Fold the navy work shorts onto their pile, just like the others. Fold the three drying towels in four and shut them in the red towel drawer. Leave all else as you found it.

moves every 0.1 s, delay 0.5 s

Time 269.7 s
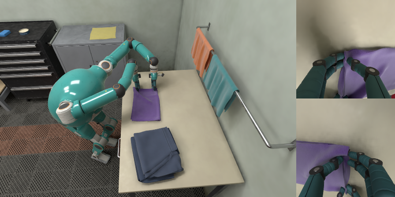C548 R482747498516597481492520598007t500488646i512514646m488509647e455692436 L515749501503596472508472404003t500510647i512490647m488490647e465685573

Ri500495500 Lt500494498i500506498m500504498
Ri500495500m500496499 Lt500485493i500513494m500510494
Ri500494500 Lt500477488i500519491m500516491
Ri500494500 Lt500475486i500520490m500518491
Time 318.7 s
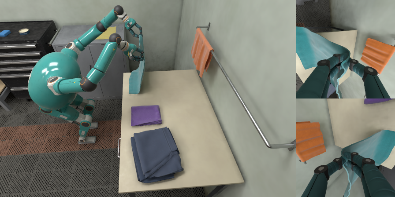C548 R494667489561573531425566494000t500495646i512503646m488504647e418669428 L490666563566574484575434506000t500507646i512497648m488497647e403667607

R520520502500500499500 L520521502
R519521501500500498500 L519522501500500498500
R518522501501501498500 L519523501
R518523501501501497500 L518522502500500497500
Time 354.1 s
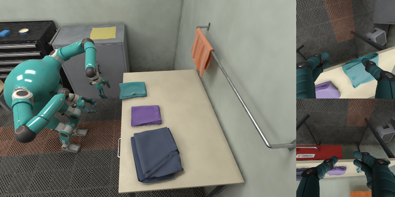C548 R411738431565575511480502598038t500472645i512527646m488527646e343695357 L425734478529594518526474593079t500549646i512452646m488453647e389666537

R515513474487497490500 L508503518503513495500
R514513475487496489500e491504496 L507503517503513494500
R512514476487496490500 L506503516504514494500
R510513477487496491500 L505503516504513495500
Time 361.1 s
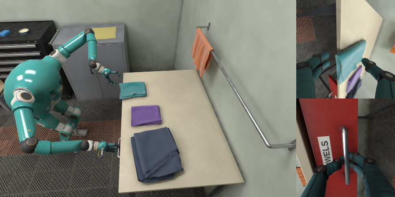C548 R453777380595529508471596498000t500497643i512504645m488505645e338720355 L437740516577563489564424506079t500549646i512452646m488453647e376672588

R491501499500500501500
R487500499500500502500
R483500498500500502500
R479500498500500502500
R475500498500500503500
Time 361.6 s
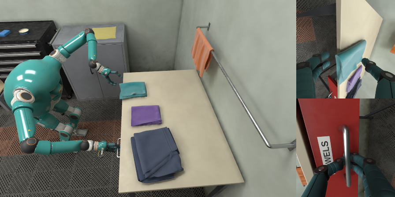C548 R452777380595529508471596498000t500498643i512503645m488503644e337720355 L437740516577563489564424506079t500549646i512452646m488453647e376672588

R472500497500500504500
R470500497500500504500e485481492
R468500497499500503500
R468500497499500503500
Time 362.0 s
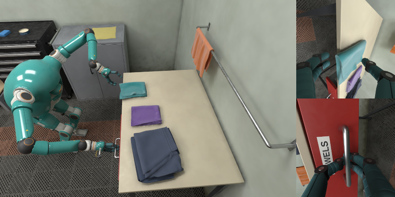C548 R447777379595531508469595497000t500498643i512503645m488503644e333717353 L437740516577563489564424506079t500549646i512452646m488453647e376672588

R468500497500500504500
R468500497500500504500
R468500497500500504500 L500499500
R468500497500500504500
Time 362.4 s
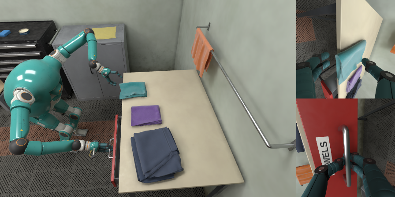C548 R436777379593536508464593497000t500499643i512503645m488503644e327710349 L437740516577563489564423506079t500549646i512452646m488453647e376672588

R469500497500500504500
R470500497500500503500
R472499497500500503500
R474499497500500503500
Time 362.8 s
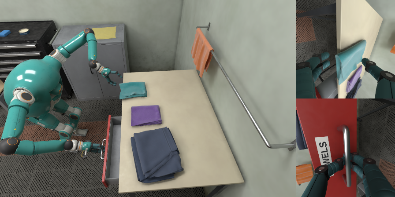C548 R423778378591541507460591497000t500499643i512503645m488503644e319703347 L437740516577563489564424506079t500549646i512452646m488453647e376672588

R476499497499500503500
R480499497
R484499498500500502500
R487499498
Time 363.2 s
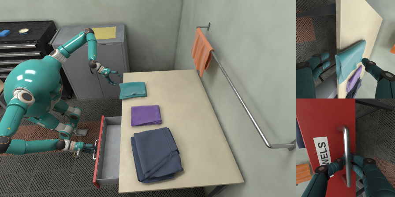C548 R410778377589545507455589497000t500499643i512503645m488503644e312697346 L437740516577563489564424506079t500549646i512452646m488453647e376672588

R490499498500500501500
R494499499
R497499499
hold
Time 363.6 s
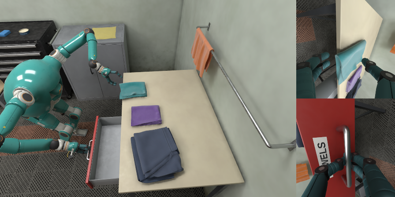C548 R401778376587548507452588496000t500499643i512503645m488503644e308693346 L437740516577563489564424506079t500549646i512452646m488453647e376672588

hold
R494499498500500501500t500514492i500488494m500488495
R488499498500500502500t500511494i500490496m500491496
R483499498500500503500t500509496i500492497m500492497
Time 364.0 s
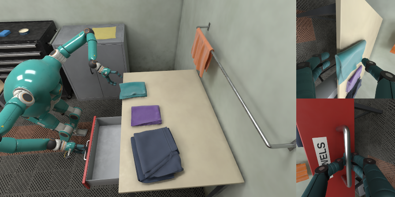C548 R398778376587550507451587496000t500499643i512503645m488503644e307692346 L437740516577563489564424506079t500549646i512452646m488453647e376672588

R482499498499500503500t500508496i500493497m500493497
R482499498t500507496m500494497
R484499498500500502500t500507496i500494497m500494497
R488499498t500506497m500495498
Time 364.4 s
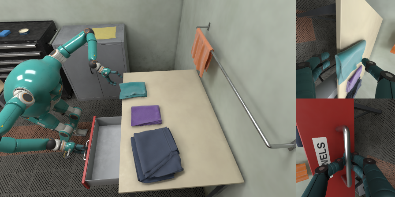C548 R395778375586551507449586496000t500499643i512503645m488504645e306690346 L437740516577563489564424506079t500549646i512452646m488453647e376672588

R491499499500500501500i500495498
R495499499
Rm500495498
Rt500505498
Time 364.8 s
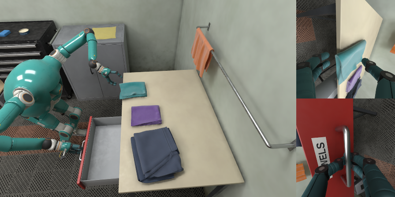C548 R389778375584554507446584496000t500498644i512504646m488504645e303686346 L437740516577563489564424506079t500549646i512452646m488453647e376672588

hold
R499499499
R495499499500500501500
R491499499
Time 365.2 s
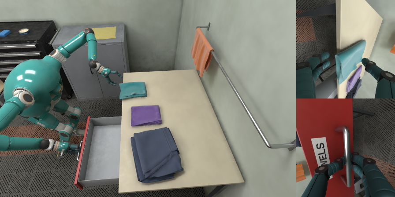C548 R387778375584555507446584496000t500498644i512504646m488505646e302685347 L437740516577563489564424506079t500549646i512452646m488453647e376672588

R487499499500500502500t500506497
R485499499500500502500
R485499499500500502500
R487499499499500502500
R490499499
R493499499500500501500
hold
